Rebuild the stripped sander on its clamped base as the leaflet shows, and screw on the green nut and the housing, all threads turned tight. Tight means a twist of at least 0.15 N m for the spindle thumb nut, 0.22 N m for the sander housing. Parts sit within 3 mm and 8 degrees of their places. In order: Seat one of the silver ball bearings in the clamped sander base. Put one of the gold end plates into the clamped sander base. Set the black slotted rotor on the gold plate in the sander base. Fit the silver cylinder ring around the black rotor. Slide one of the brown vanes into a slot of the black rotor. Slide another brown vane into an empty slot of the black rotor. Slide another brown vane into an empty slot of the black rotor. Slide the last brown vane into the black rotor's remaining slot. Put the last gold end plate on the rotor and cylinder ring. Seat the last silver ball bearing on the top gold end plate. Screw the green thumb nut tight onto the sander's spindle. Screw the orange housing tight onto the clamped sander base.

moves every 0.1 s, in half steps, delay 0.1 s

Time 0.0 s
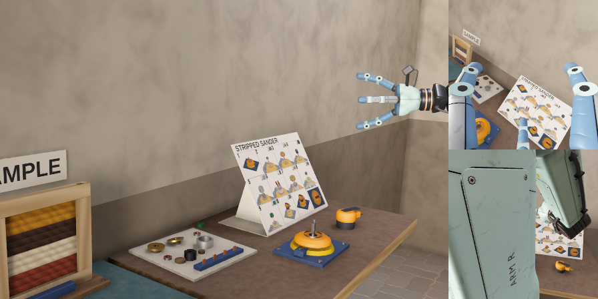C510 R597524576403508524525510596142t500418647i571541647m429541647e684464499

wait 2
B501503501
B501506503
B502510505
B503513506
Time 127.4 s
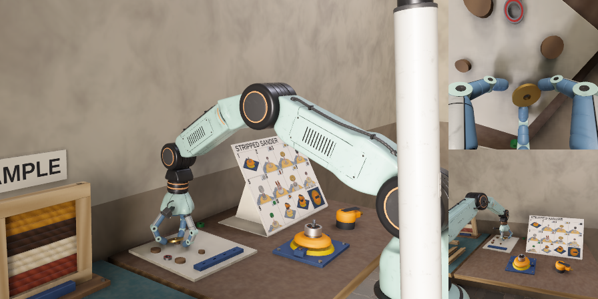C510 R471627564500600500425500567053t500465636i530517636m470517636e526523509

R508500494
hold
hold
R498500501i499500500
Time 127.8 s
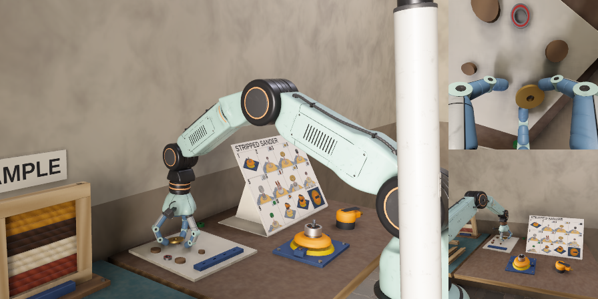C510 R473627562500600500425499567054t500465636i531517636m470517636e526521509

R495500504
R495500504m500500499
R495500504
hold
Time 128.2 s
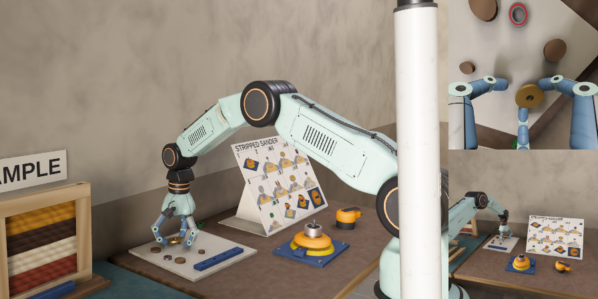C510 R472627563500600500425500567054t500465636i530517636m470517636e526522509

hold
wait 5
Rt500504498i499499500m501499500
Rt500504499i496497499m505497499
Ri495497498m505497498
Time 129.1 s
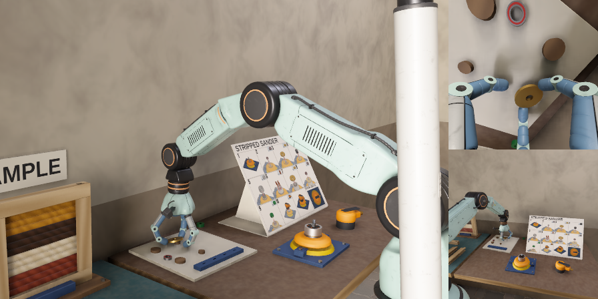C510 R472627563500600500425500567052t500467635i530517636m470517635e526522509

hold
hold
hold
hold
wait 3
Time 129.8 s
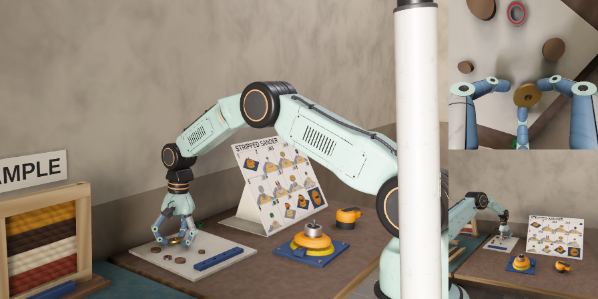C510 R472627563500600500425500567048t500469635i529515635m471515634e526522509

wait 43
R502498499
R503498497
R505498496
R505498496
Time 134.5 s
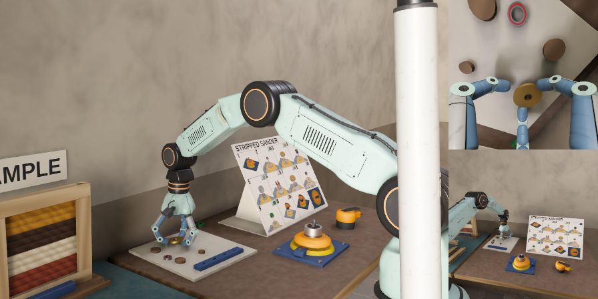C510 R472627563500600500425500567048t500469635i529515635m471515634e526522509

R506498495
R506500495
R506500495
R505500496
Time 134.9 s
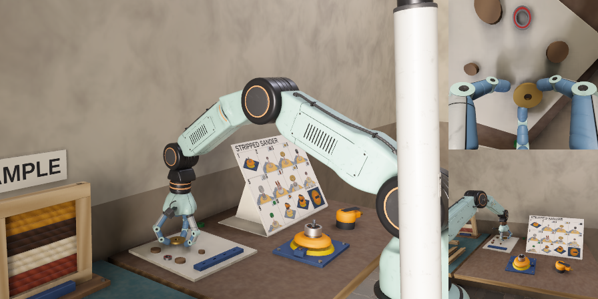C510 R473627562500600500425500567048t500469635i529515635m471515634e527520508

hold
hold
hold
hold
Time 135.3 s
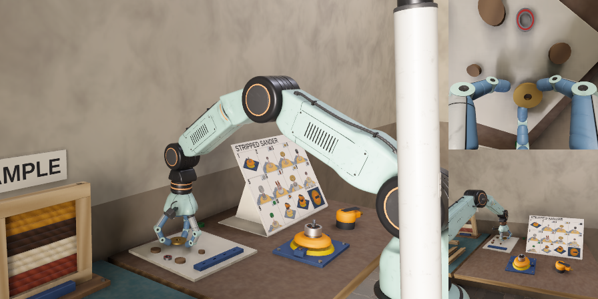C510 R474627561500600500425500567048t500469635i529515635m471515634e527519508

hold
hold
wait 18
Rt500499501i498500500m502500500
Rt500497501i500501501m500502501
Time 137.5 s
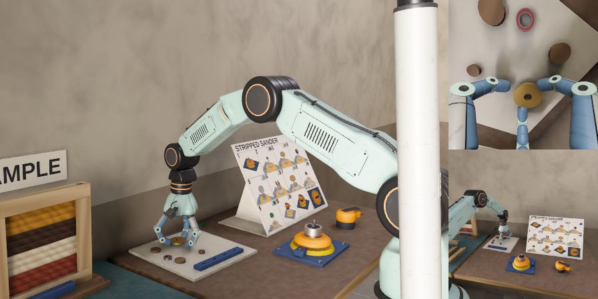C510 R474627561500600500425500567048t500469635i529515635m471515634e527519508

Rt500496502i502502502m498503502
Rt500497501i502502502m498503502
R498502501i502502501m498502502
R495502504m499501501
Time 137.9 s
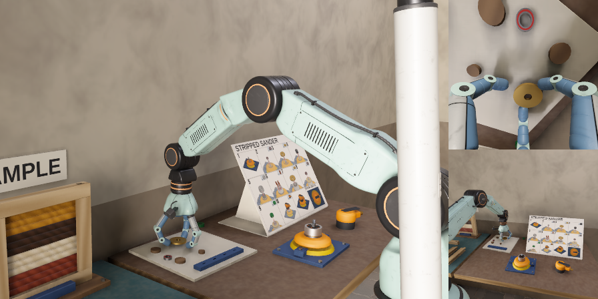C510 R474627561500600500425500567054t500465636i531517637m470518636e527519508

R494500505i500501500
R494500505t500499501
R495500504
R497500503
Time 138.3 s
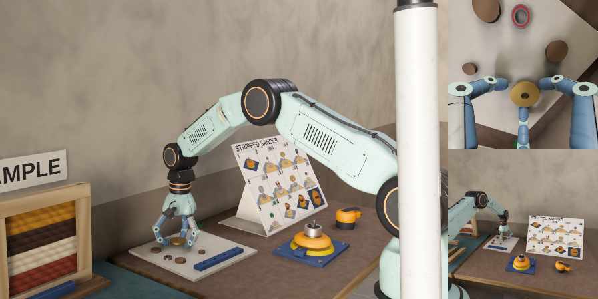C510 R473627562500600500425500567056t500464637i531518637m469518637e526521509

hold
hold
Rt500501500
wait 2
R498502501t500505495i496497495m504497495
R497502503
R498504501i496497496m504497496
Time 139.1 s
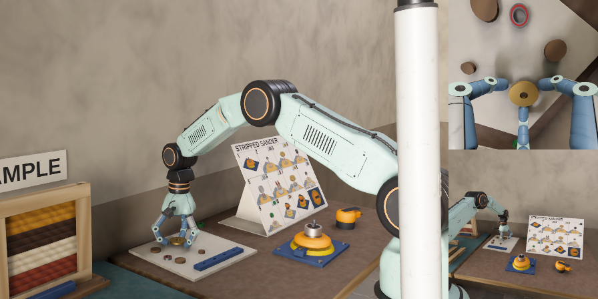C510 R472627563500600500425500567050t500467635i529517635m471517635e526521509

R500504500i496498499m504498499
R500504500t500501500i496498500m502499500
R500504500i500501500m500501500
Rt500500502i498499499m503499499
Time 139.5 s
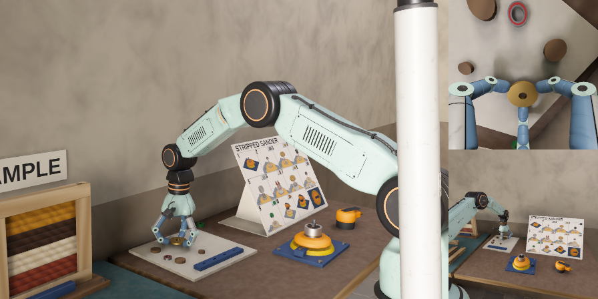C510 R472627563500600500425500567045t500468633i526515633m474515633e526522509

Rt500503501i495497497m506496497
Rt500505500i492495496m509494496
hold
Rt500506496i492496497
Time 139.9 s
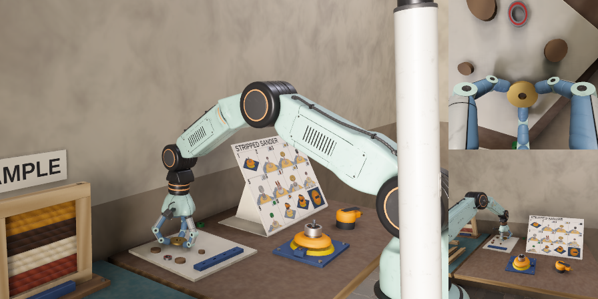C510 R472628563500600500425500567042t500469634i525514632m475514632e526522509

hold
R500498500
R500478500
R503454500
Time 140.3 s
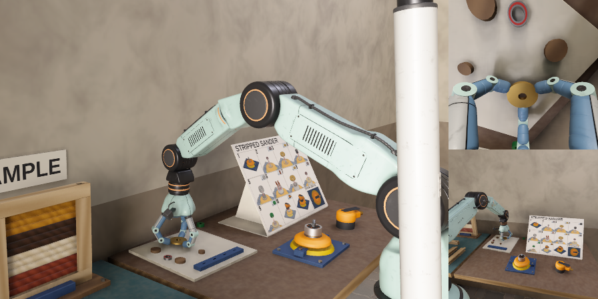C510 R472627563500600500425500567042t500469633i525514632m475514632e526522509

R508426501500502500500
R524410501499506498500
R558414501500516500500
R594436500500524500500
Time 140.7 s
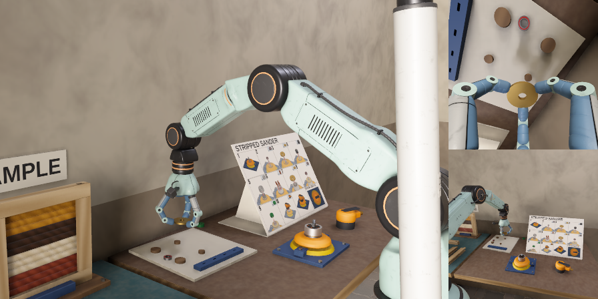C510 R476611563500600500428500569042t500469633i525514632m476514632e530513507

R616464502499528498500
R625488503499532498500
R625500503499534498500
R629500502500534500500
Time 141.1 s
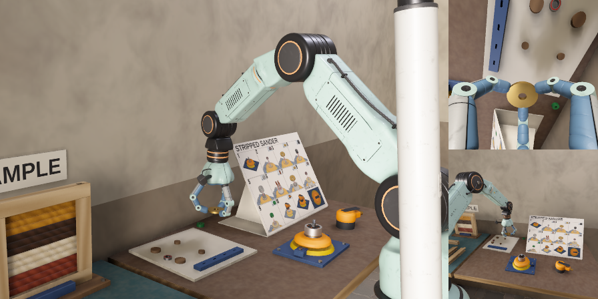C510 R502604563500600500445500584042t500469633i525514632m476514632e543497503

R629500502500532500500
R629500502499532498500
R628500503499534498500
R625500503499532498500i493495497m507495497
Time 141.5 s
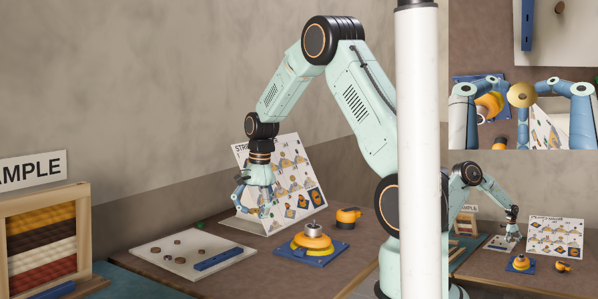C510 R530604563499600500468500595042t500469633i525514632m476514632e556487502

R623500501499530498500
R616498502500526497500
R598500502500518497500
R579502502499510498500
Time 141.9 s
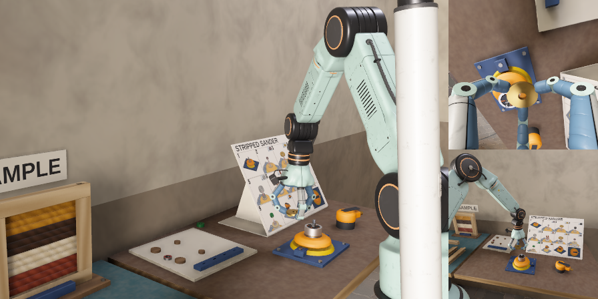C510 R556604563499600500489500599042t500469633i525513632m475514632e567483501

R557508502
R535514502
R516512500502500499500
R504504499
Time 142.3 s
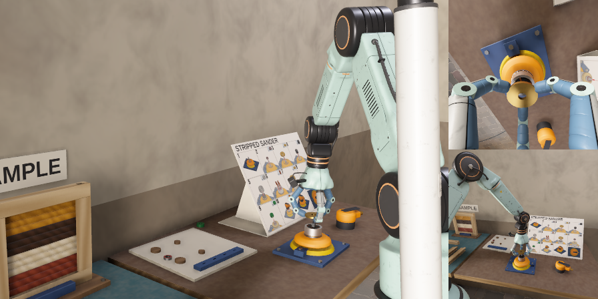C510 R567607564500600500492500600042t500469633i525513632m475514632e573482502

hold
Rt500506497m506494497
hold
hold
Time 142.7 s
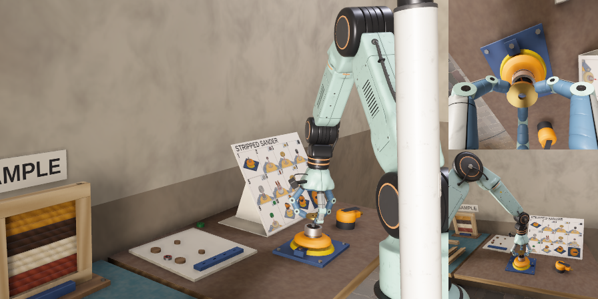C510 R567607563500600500492500600042t500469633i525513632m475513632e573482502

hold
R500502503
R501506504
R501508504
R500510503
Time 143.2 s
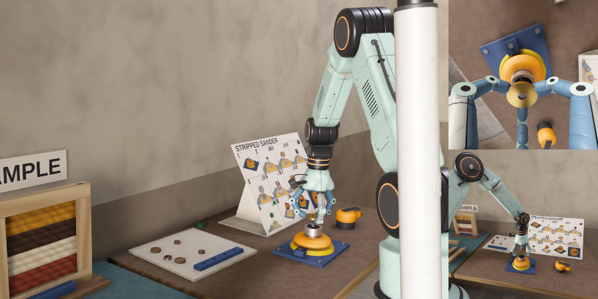C510 R567607564500600500492500600042t500469633i525513632m475513632e573483503

R500510500
R500510500
R500510500
R500510500
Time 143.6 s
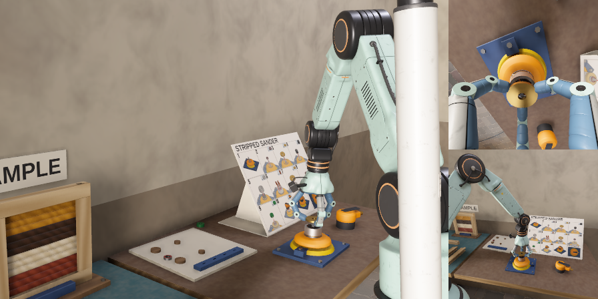C510 R567609564500600500492500600042t500469633i525513632m475513632e572484504

R500510500
R500510500
R500510500t500507497i494495498
R500510500
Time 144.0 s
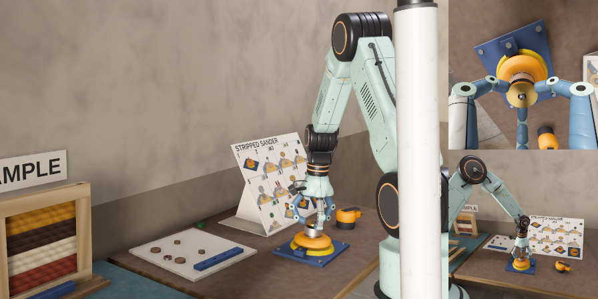C510 R567612564500600500492500600042t500469633i525513632m475513632e572485505

R500508500
hold
hold
R500500500
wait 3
Rt500504498i495497498m505497498
R500502500t500501500i499499500m501499500
Rt500499502i501501500m499500500
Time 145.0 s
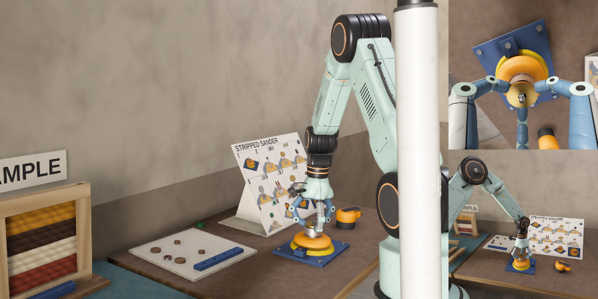C510 R567613564500600500492500600042t500469632i525513632m475513632e572485506

Rt500497504i503502500m497501500
hold
Rm498501500
Rt500501499i503502503m498502503
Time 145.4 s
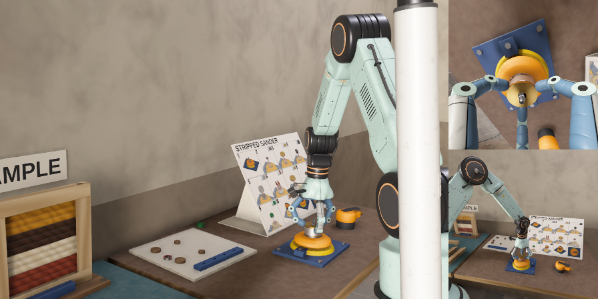C510 R567613564500600500492500600048t500466636i527515633m472514633e572485506

Rt500501499m498502503
Rt500500499m499502502
hold
Rm500501500
hold
R500492500
R500472500
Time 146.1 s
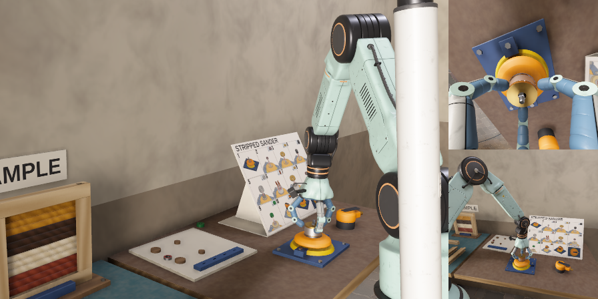C510 R567613564500600500492500600052t500466635i530517636m471517635e572485506

R493456498
R468452490
R438458482
R406482474499498498500
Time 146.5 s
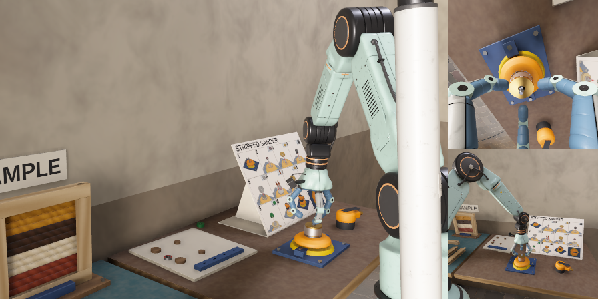C510 R564605563500600500492500600052t500466635i530517636m470517635e572482501

R385506468
R377518465500496500500
R376518463500496503500
R377518465500496503500
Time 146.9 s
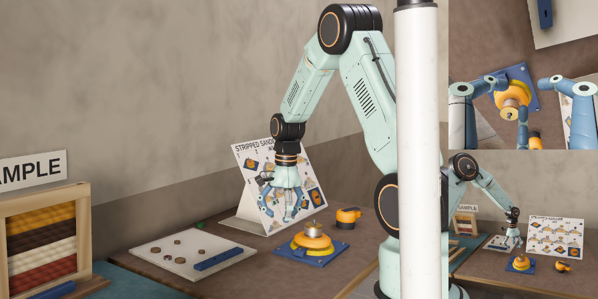C510 R541605557501600500490500599052t500466635i530517636m470517635e562482497

R377518465498496501500
R377518465498496501500
R377518465500496503500
R378518466500496503500
